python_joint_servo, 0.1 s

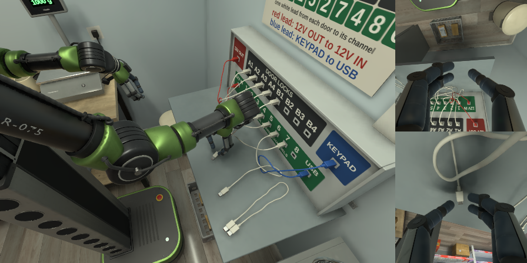R joints -17 19 67 35 -102 81, 490 -42 52, -11 -12 -99, 53 -84 4, 23, tips 0 -21 145, 12 20 147, -12 19 147. L joints -10 -51 139 -42 -71 -76, 253 260 164, 37 -8 -93, 21 98 0, 24, tips 0 21 146, 12 -20 146, -12 -20 146. Torso joints 822. Base. Camera 319 -429 657, 16 63 -76, 95 -30 -5
right.servo_j([-0.299, 0.326, 1.164, 0.607, -1.787, 1.409])
right.gripper.move(0.023)
right.move_thumb(0.000, -0.021, 0.145)
right.move_index(0.012, 0.020, 0.147)
right.move_middle(-0.012, 0.019, 0.147)
left.servo_j([-0.183, -0.882, 2.432, -0.735, -1.246, -1.323])
left.gripper.move(0.024)
left.move_thumb(0.000, 0.021, 0.146)
left.move_index(0.012, -0.020, 0.146)
left.move_middle(-0.012, -0.020, 0.146)
torso.move(0.822)
base.move(0.000, 0.000, 0.000)

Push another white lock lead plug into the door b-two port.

right.servo_j([-0.296, 0.335, 1.133, 0.611, -1.779, 1.403])
right.move_thumb(0.000, -0.020, 0.145)
right.move_middle(-0.012, 0.020, 0.146)
